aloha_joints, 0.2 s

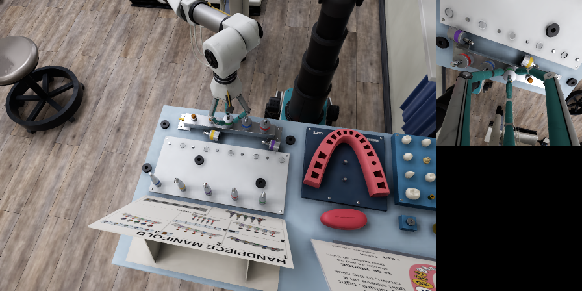R joints 20 52 -35 128 56 -104 152, 422 -285 61, 0 0 -100, -18 -98 0, 32, tips 0 -21 199, 19 12 200, -20 11 199. Torso joints 491. Base. Camera 905 -146 868, -42 -17 -89, -22 97 -8
[0.344, 0.910, -0.603, 2.231, 0.969, -1.818, 2.650, 0.18, 0.000, -0.021, 0.199, 0.019, 0.012, 0.200, -0.020, 0.011, 0.199, 0.491, 0.000, 0.000, 0.000]

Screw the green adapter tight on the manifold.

[0.404, 0.971, -0.679, 2.245, 1.016, -1.765, 2.141, 0.19, 0.000, -0.022, 0.199, 0.020, 0.013, 0.200, -0.022, 0.012, 0.199, 0.491, 0.000, 0.000, 0.000]
